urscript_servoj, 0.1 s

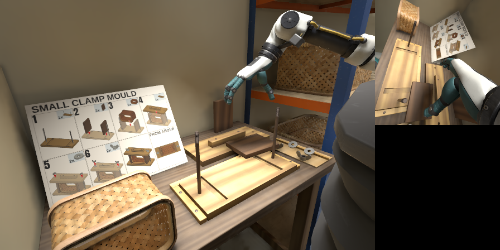R joints 7 47 115 70 -82 -27, 424 -319 214, -3 0 -100, 66 75 -2, 96, tips 15 -24 116, 21 119 116, 4 119 117, -13 120 114, -29 116 93. Torso joints 436. Base. Camera 130 263 379, 67 -65 -36, -71 -70 -6
servoj([0.1247, 0.8145, 1.9990, 1.2149, -1.4292, -0.4640])
rq_move(0)
set_thumb([0.015, -0.024, 0.116])
set_index([0.021, 0.119, 0.116])
set_middle([0.004, 0.119, 0.117])
set_ring([-0.013, 0.120, 0.114])
set_little([-0.029, 0.116, 0.093])
set_torso([0.436])
set_base([0.000, 0.000, 0.0000])

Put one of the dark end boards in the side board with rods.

servoj([0.1296, 0.8021, 2.0060, 1.2019, -1.4425, -0.4586])
set_thumb([0.015, -0.024, 0.115])
set_middle([0.004, 0.118, 0.118])
set_ring([-0.013, 0.119, 0.114])
set_base([0.002, 0.009, 0.0000])
